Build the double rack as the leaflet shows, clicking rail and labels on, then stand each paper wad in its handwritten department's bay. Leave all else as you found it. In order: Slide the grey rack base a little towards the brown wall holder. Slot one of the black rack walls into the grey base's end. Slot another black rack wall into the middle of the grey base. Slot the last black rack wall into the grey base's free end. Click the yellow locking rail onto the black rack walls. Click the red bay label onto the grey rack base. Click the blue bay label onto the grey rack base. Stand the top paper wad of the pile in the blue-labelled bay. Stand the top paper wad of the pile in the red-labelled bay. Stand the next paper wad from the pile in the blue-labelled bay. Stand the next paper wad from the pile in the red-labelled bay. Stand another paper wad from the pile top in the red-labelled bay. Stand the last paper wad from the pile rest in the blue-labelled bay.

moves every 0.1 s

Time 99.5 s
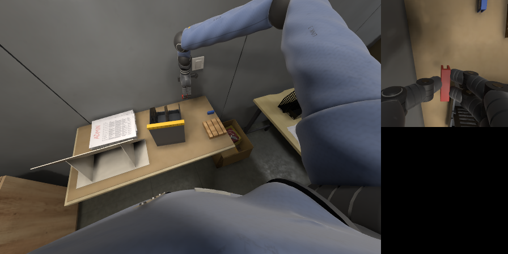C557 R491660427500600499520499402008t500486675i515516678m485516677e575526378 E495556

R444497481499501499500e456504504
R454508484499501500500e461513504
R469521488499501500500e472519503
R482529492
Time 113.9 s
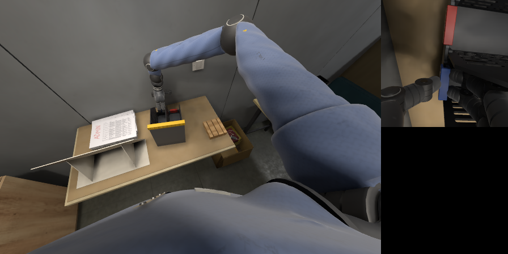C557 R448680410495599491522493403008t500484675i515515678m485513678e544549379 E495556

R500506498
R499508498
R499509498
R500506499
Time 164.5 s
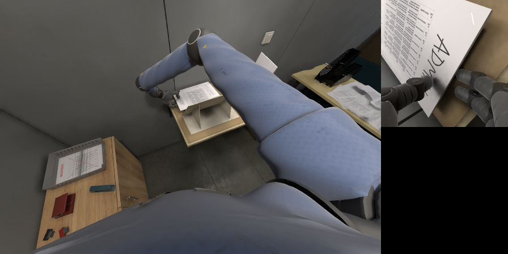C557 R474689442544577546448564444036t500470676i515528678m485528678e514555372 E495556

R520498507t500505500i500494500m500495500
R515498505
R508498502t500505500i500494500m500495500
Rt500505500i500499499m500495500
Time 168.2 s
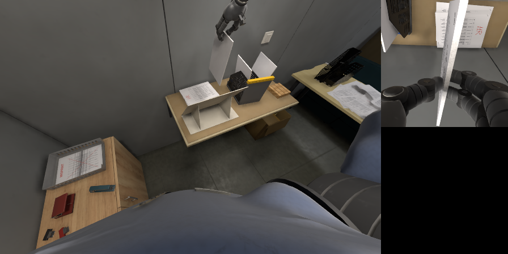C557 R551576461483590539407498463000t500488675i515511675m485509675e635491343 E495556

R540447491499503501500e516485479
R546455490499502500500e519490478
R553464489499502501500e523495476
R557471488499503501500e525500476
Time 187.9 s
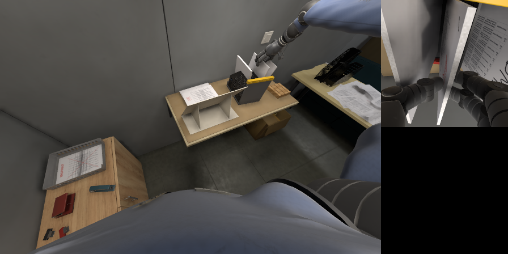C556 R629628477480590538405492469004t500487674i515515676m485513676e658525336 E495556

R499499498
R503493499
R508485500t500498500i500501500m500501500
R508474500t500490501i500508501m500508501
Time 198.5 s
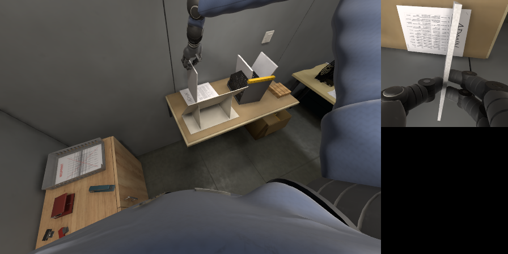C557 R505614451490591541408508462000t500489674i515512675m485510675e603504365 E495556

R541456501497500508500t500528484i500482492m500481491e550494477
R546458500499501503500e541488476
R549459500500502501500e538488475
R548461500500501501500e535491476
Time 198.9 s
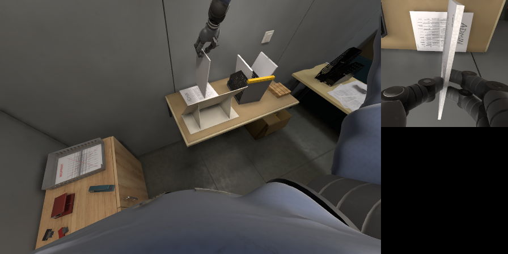C557 R524596451484590540407500463000t500489674i515512675m485510675e624498354 E495556

R549461500499501501500e533492476
R550460500499502500500e530492476
R549461499500502500500e528493476
R550460499500502500500e526493476
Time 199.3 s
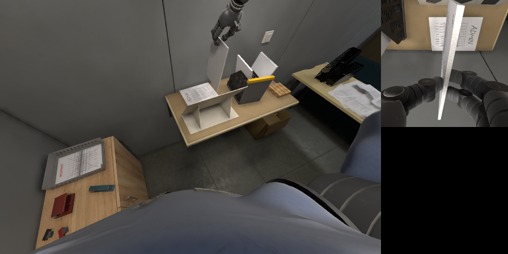C557 R546580452483590539406498465000t500489674i515512675m485510675e638494342 E495556

R550460499499502501500e523493477
R550460499e521494478
R549461499500501500500e518494479
R548462500500502500500e515494481
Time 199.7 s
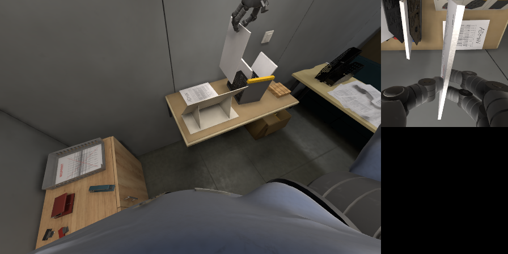C556 R569563452482590539406496466000t500489674i515512675m485510675e648491331 E495556

R550462500e513493482
R550467499499502500500e511491482
R551474499e511494483
R554486499500502500500e515503485
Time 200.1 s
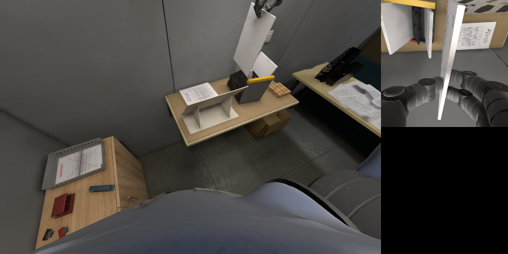C556 R592550453482590539405495469000t500489674i515512675m485510675e654487322 E495556

R557500499500502501500e518511487
R559513499500502501500e519517488
R557521499500502500500e518520490
R552523499500502500500e517525494
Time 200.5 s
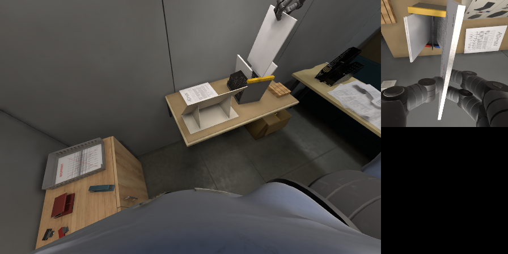C556 R618555453481590539405493471000t500489674i515512675m485510675e663493315 E495556

R547521499500502500500
R535516498
R521508498
R509502498500501500500
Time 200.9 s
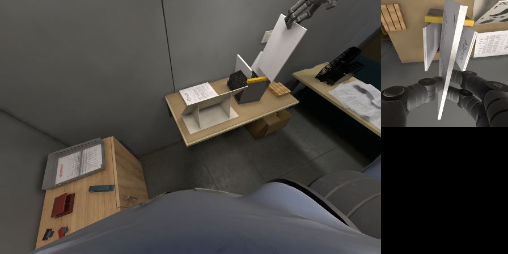C557 R634563453482590539404492473000t500489674i515512675m485510675e668500312 E495556

R501499498
hold
R499497498
hold
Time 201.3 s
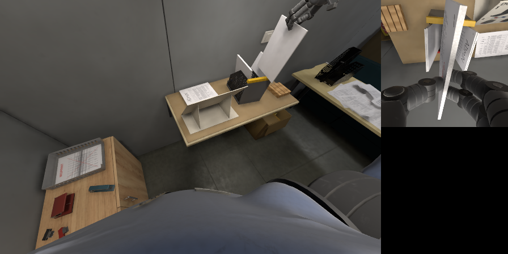C556 R635564453482590539404492473000t500489674i515512675m485510675e668501312 E495556

R499497498
R498497498
R496496498
R495496497
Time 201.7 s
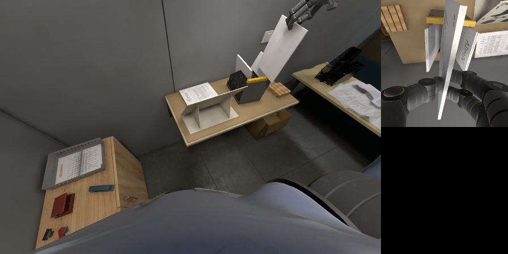C556 R635564453482590539404492473000t500489674i515512675m485510675e668501312 E495556

hold
hold
hold
R496496512500500499500
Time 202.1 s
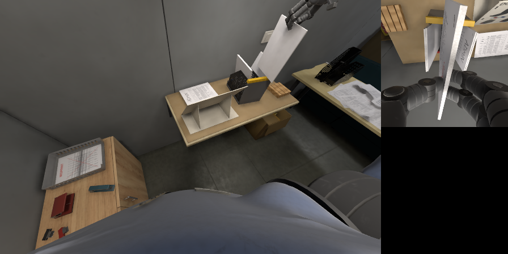C556 R635563453482590539404492473000t500489674i515512675m485510675e668501312 E495556

R491494526500499499500
R485493541501498498500e465488540
R484494550e457489546
R484497546501499498500e458495543
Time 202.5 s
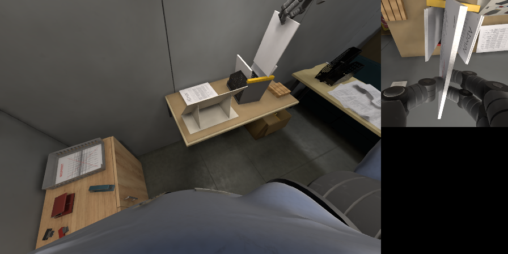C556 R630562470482591538404494471000t500489674i515512675m485511675e654496328 E495556

R488505534
R493523516
R496540501501500499500
R498552494
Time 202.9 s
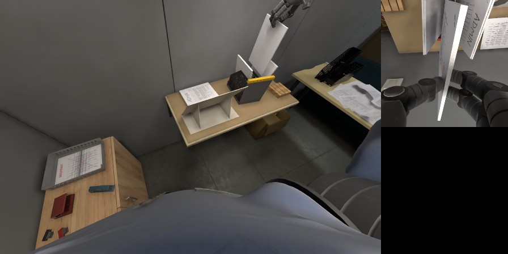C557 R627573480484591538405495470000t500489674i515512675m485510675e649500336 E495556

R496557493t500528483i500482492e513530501
R494559494e511530502
R493557494501500500500e510530502
R493550494e508527502
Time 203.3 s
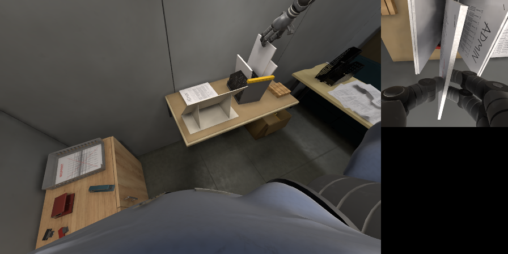C557 R624599478484591539405496471000t500489674i515512675m485511675e654512336 E495556

R496542494e506524502
R500534494e503521504
R500531494e502519504
R500528495e501518504
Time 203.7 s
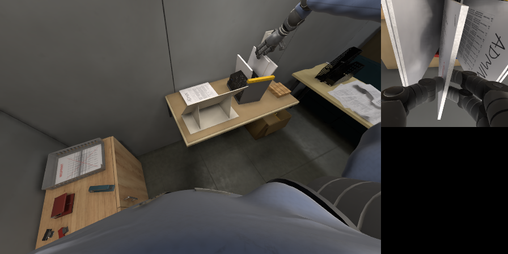C557 R624617477484591539405496471000t500489674i515512675m485511675e657520335 E495556

R501526496t500522488i500486495m500485493e500518505
R505516498500500502500t500508496i500495498m500495498e500513503
R508504500500500504500t500499500i500501500m500501500
R506501499t500498500i500501500m500501500
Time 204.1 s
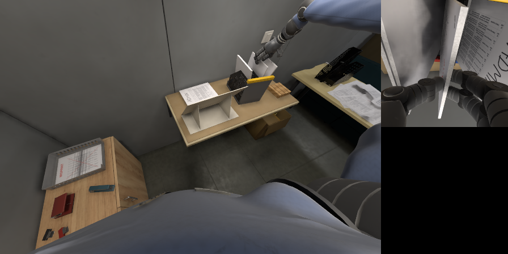C556 R626624477481590539405493471002t500488674i515513675m485512676e658524335 E495556

Rt500499500
R499500499
hold
R499496498
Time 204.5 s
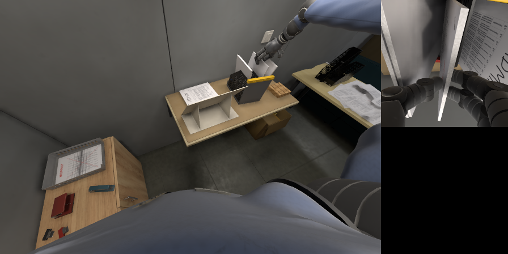C557 R627625477481590539405492471004t500487675i515514676m485513676e658524335 E495556

R503490499t500501500
R508483500t500497500i500503500m500503500
R508474500t500490501i500510501m500509501
R504468500i500509501m500507501
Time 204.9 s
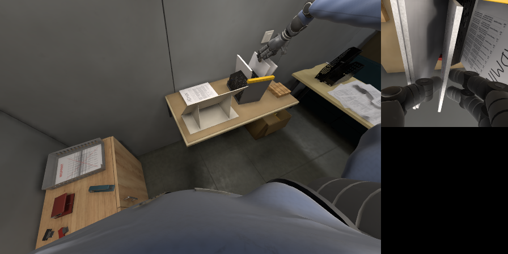C557 R630619477481590539405492471010t500483675i515517676m485515676e658522334 E495556

R491470498499500498500t500487501i500513502m500512502
R476477495499500496500i500507501m500509501
R457487492499500494500t500494501i500505501e487488509
R444495489500501492500e483488513
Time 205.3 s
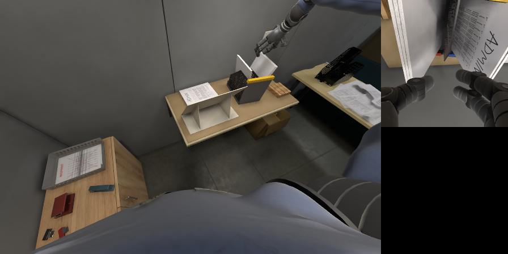C557 R621610476485591538404497471034t500471676i515528677m485527678e655516336 E495556

R436500488500500491500e478490518
R435504487499500491500m500501500e473492522
R436510488499500492500e469495526
R439517488499500491500e464497529
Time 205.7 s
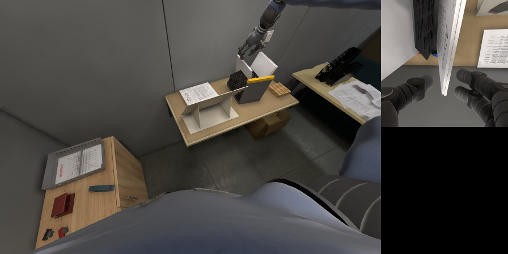C557 R594612471498592538405510471035t500470677i515528678m485528678e645511344 E495556

R441523488498500491500e459499531
R442528488498500491500e455504533
R444531489498500492500e453509533
R445532489498500492500e449510532
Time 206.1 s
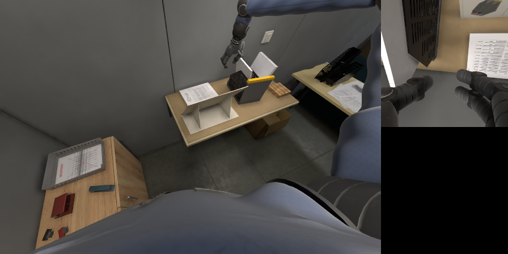C557 R569625466511593536407522471036t500470677i515528678m485528678e626511357 E495556

R446532488499500491500e446512531
R445531488499500491500e441516531
R445531489498500491500e437519529
R445532489498500491500e433520526
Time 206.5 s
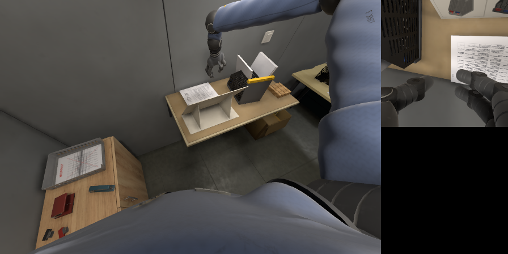C557 R546640462523591534411534470036t500470677i515528678m485528678e601516370 E495556

R444532489499500492500e430522523
R444532488499501491500e427526519
R446532488499501491500e426530515
R445532489499500491500e426533510
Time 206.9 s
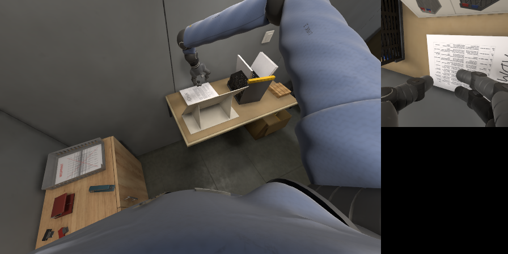C557 R522655457536588532416545470036t500470677i515528678m485528678e570526378 E495556

R446532489499500491500e424536505
R445533488498500491500e419541500
R447531489499500491500e421542494
R450529489499500492500e424543489
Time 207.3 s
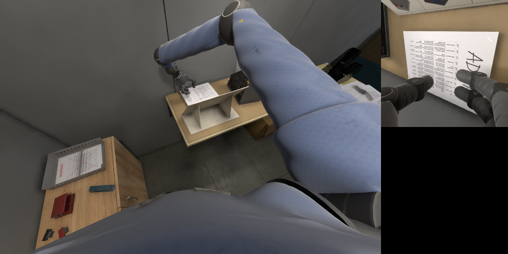C557 R500669453547583529422555469036t500470677i515528678m485528678e537542378 E495556

R454531489499500492500e426547482
R459532491499500492500
R470530494500500493500
R484527496500499495500
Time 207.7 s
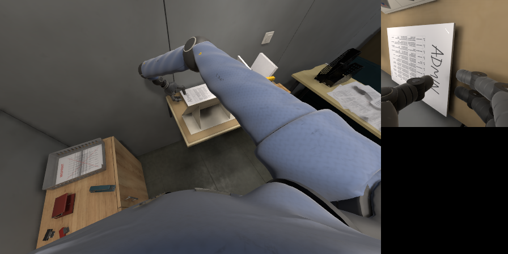C557 R483685450557578527429563468036t500470677i515528678m485528678e507563369 E495556

R496517498500499497500
hold
hold
R501498499
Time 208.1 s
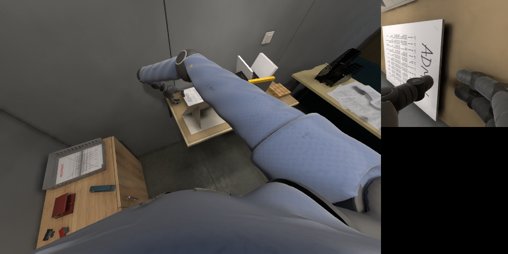C557 R482689450559576527431564467036t500470677i515528678m485528678e502569366 E495556

hold
R506499501501501500500
R517501505501502500500
R525501508500502500500
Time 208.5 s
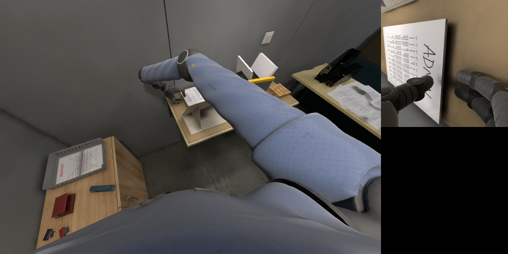C557 R485690451559576527431565469036t500470677i515528678m485528678e505569367 E495556

R527500509
R526499510
R526498510
R526498510
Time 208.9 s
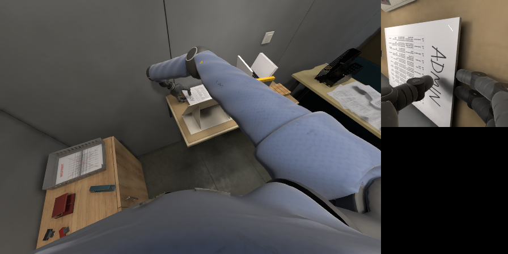C557 R496690456559577526430564469036t500470677i515529678m485529678e513568371 E495556

R526498510i500500501m500500501
R524499509
R524499509
R521499507
